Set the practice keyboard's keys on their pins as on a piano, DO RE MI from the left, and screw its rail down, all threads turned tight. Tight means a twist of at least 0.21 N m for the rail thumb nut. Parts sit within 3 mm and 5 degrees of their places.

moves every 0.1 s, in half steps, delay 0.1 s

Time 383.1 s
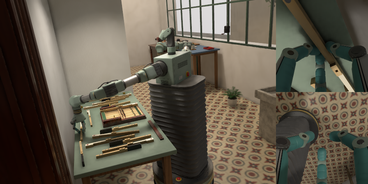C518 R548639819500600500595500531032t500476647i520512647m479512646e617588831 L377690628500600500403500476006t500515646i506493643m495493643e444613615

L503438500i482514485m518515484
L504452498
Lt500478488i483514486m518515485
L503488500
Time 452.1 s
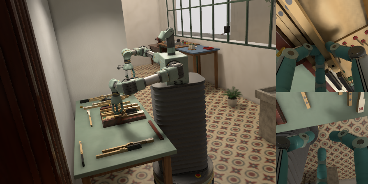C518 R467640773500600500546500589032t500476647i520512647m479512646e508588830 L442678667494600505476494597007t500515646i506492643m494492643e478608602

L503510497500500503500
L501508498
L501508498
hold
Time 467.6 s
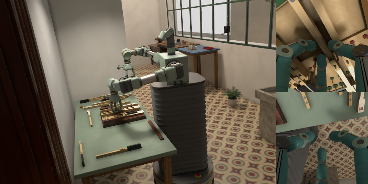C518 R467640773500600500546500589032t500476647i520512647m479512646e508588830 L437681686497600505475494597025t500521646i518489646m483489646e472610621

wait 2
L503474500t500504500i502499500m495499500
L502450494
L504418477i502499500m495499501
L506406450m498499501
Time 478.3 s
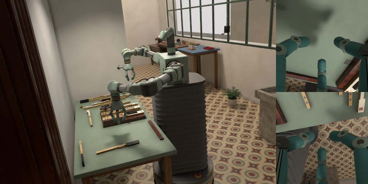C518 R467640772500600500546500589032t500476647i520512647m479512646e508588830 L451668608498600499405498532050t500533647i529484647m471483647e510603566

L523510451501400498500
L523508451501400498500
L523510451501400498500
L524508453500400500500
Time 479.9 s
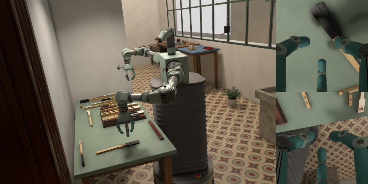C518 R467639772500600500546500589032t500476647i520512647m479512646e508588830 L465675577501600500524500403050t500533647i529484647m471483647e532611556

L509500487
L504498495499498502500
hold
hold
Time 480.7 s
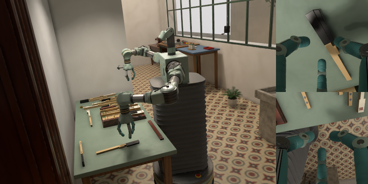C518 R467639772500600500546500589032t500476647i520512647m479512646e508588830 L467677573500600500534500406050t500533647i529484647m471483647e535611555

L503550497
L503558497
L501556498e490516505
L503546500
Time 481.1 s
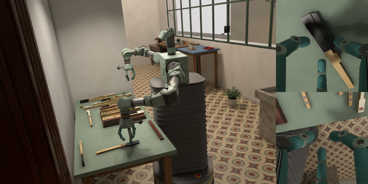C518 R467640772500600500546500589032t500476647i520512647m479512646e508588830 L467686572500600500533500406050t500533647i529484647m471483647e534615556

L503532500
L502516501
L502506501
hold
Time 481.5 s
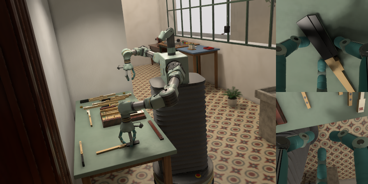C518 R467639772500600500546500589032t500476647i520512647m479512646e508588830 L467691572500600500533500406050t500533647i529483647m471483647e534616556

Lt500495500i495503500m504503500
Lt500494500m505503500
Lt500494500i495503500
Lt500499500i499501500m505503500
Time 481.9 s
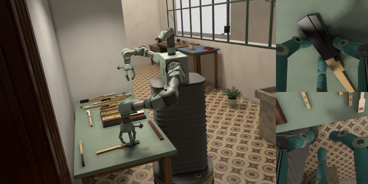C518 R467639772500600500546500589032t500476647i520512647m479512646e508588830 L467691572500600500533500406044t500530647i526485647m474485647e534616556

Lt500497499i498502499m502502499
Lt500486495i484510493m515510493
Lt500474488i471517483m527517484
Lt500467483i466521476m533521477
Lt500467482i476520482m524520482
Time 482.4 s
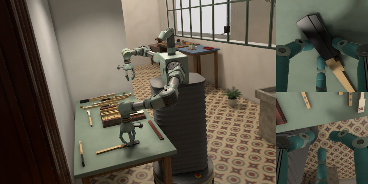C518 R467640772500600500546500589032t500476647i520512647m479512646e508588830 L467691572500600500533500406026t500528647i511487642m488487643e534616556

Lt500468484i481520484m519519484
L502494501t500468483
L502478501
L502458501
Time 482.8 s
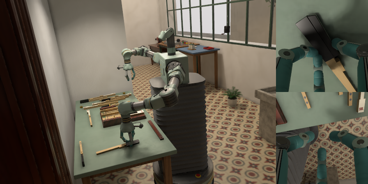C518 R467639772500600500546500589032t500476647i520512647m479512646e508588830 L467691572500600500533500406022t500528647i506487641m494487641e534616556

L503442500
L503440500
L502454501
Lt500468484i485521485m518520483
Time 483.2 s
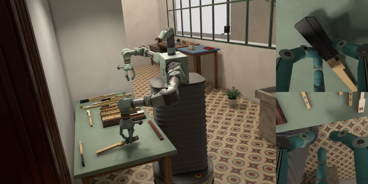C518 R467639772500600500546500589032t500476647i520512647m479512646e508588830 L467684572500600500533500406022t500527646i505486640m493487641e535613555

hold
Li485520485m517519484
hold
hold
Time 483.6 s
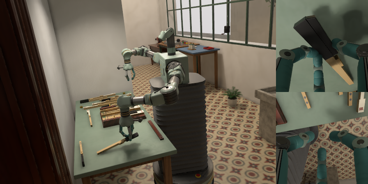C518 R467640772500600500546500589032t500476647i520512647m479512646e508588830 L467681572500600500533500406021t500527646i504487640m494487641e535612555

hold
L503504500
L503512500
L503522500
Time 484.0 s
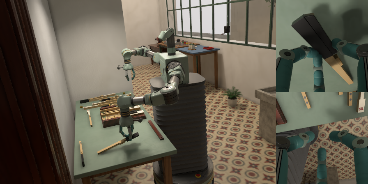C518 R467639772500600500546500589032t500476647i520512647m479512646e508588830 L467681572500600500533500406021t500527646i504487640m494487641e535612555

L502530501
L502534501
L502536501
L503528503
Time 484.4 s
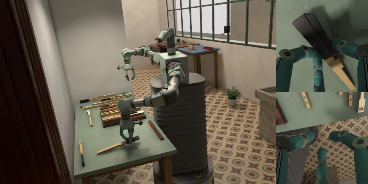C518 R467639772500600500546500589032t500476647i520512647m479512646e508588830 L467686572500600500533500406021t500527646i504487640m494487641e534614556

L502520501t500475489i486512489m513515489
L502510501t500491497i495506497m505505497
Lt500501500i501500500m499500500
Lt500502500i502499500m498499500
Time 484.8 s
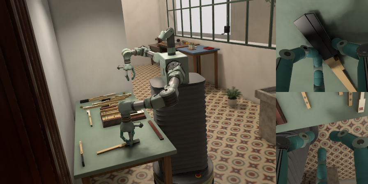C518 R467640772500600500546500589032t500476647i520512647m479512646e508588830 L467690572500600500533500406023t500528647i505486641m494486641e534615556

Lt500503500i502499500m497499500
Lt500503499i503498500m497498500
Lt500509499i516494503m485495503
Lt500506500i520496505m482496505
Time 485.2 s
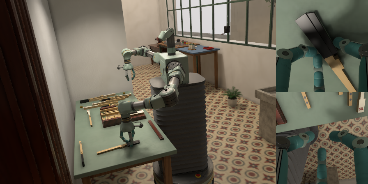C518 R467639772500600500546500589032t500476647i520512647m479512646e508588830 L467690572500600500533500406029t500532646i508485641m490485641e534616556

Lt500502500i519498504m483498504
Li512500503m489500503
Lm494500501
Li503500501
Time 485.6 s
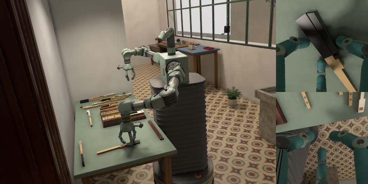C518 R467639772500600500546500589032t500476647i520512647m479512646e508588830 L467690572500600500533500406053t500536646i528482646m472482646e534616556

Li502500500m498500500
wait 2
L502476501
L498456499
L474436491
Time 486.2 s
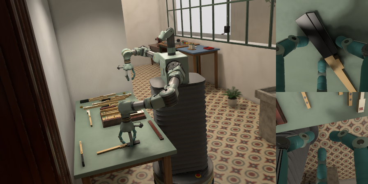C518 R467640772500600500546500589032t500476647i520512647m479512646e508588830 L467689572500600500533500406056t500536646i531482646m469482646e534615556

L446434483t500496500i497502500m503502500
L413448473500498500500i496503500m504502500
L395468466t500496500m504502500
L385484463500498500500t500496500i496502500m504502500
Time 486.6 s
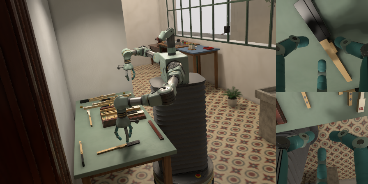C518 R468639772500600500546500589032t500476647i520512647m479512646e508588830 L460680570500600500534500406051t500533646i529483646m471483646e529613557

L382492463500498500500t500498500i499500500m501501500
L386494464t500494498i491505497m508505497
L395496466499498502500t500498500i498501500m502501500
L415498473499498502500t500494499i492505498m508504498
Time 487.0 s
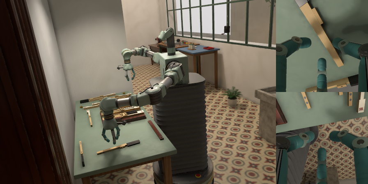C518 R467640772500600500546500589032t500476647i520512647m479512646e508588830 L441679563501600501535500406042t500529646i525485646m475486646e511613566

L437498478t500501501i502499501m498499501
L463498487t500501501i502499501m498499501
hold
hold
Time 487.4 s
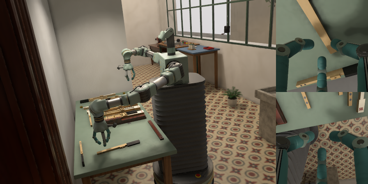C518 R467640772500600500546500589032t500476647i520512647m479512646e508588830 L428679559500600501536501407036t500527646i522487646m478487646e496613578

hold
hold
hold
L503526500
L503552500500502500500
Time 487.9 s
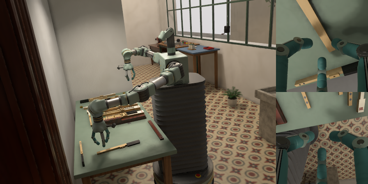C518 R467639772500600500546500589032t500476647i520512647m479512646e508588830 L427679559500600500535500406039t500528647i524486646m476486646e495613579

L504570501
L504564501
L504542501
L504520501
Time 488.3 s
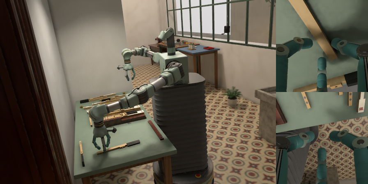C518 R467640772500600500546500589032t500476647i520512647m479512646e508588830 L427688559500600500535500406039t500528647i524486646m476486646e493618582

hold
Lt500496500i497502500m503502500
Lt500488500i490506500m510506500
hold
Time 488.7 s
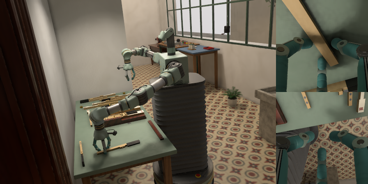C518 R467640772500600500546500589032t500476647i520512647m479512646e508588830 L427691558500600500535500406038t500527647i523486646m476486646e492619584

Lt500496498i495503498m505503498
Lt500487493i485510491m516510491
Lt500477486i475516481m525516481
L503494503t500473484i473518479m527518479
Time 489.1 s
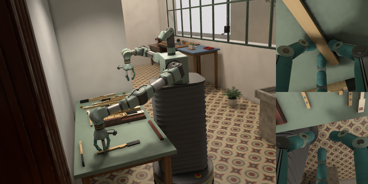C518 R467640772500600500546500589032t500476647i520512647m479512646e508588830 L427691558500600500535500406022t500521646i515490645m485490645e492619584

L504476501i478517481m522517481
L504458501t500472484i480518482m520518482
L504442501
L506440502m520518482
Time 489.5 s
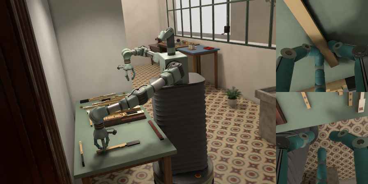C518 R467640772500600500546500589032t500476647i520512647m479512646e508588830 L427689558500600500535500406011t500519645i506491641m495491641e493618583

L505454504
hold
hold
L503494503
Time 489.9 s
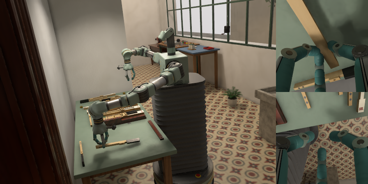C518 R467639772500600500546500589032t500476647i520512647m479512646e508588830 L427681558500600500535500406011t500519645i506491641m495491641e495614580

hold
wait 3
L506496502
hold
hold
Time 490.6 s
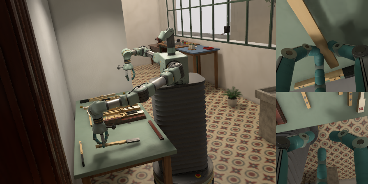C518 R467640772500600500546500589032t500476647i520512647m479512646e508588830 L427681559500600500535500406011t500519645i506491641m495491641e495614580

hold
L504474501
L504446501
L504404501
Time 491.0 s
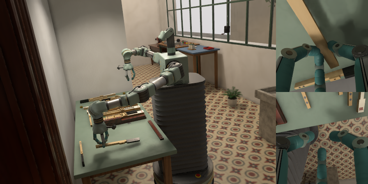C518 R467640772500600500546500589032t500476647i520512647m479512646e508588830 L428681559500600500535500406011t500519645i506491641m495491641e495614579

L506376502
L506356502
L505352507
L512360529498506499500
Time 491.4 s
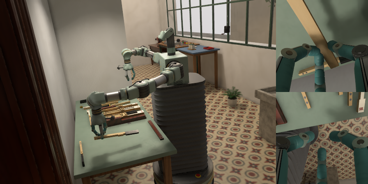C518 R467639772500600500546500589032t500476647i520512647m479512646e508588830 L428664559500600500535500406011t500519645i506491641m495491641e496604577

L519378555497516497500
L528414581493534496500
L532448595488550495500
L533476597485562496500
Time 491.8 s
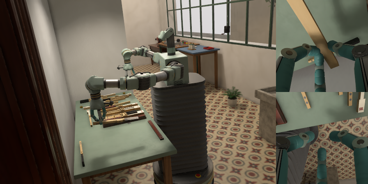C518 R467640772500600500546500589032t500476647i520512647m479512646e508588830 L429643565500600498527498404011t500519645i506491641m495491641e499593575

R501498496 L532490592484568497500
R496494480501506498500 L531496587483568499500
R490492460504516498500 L530498586483570501500
R484488445510532495500 L528496584485568503500
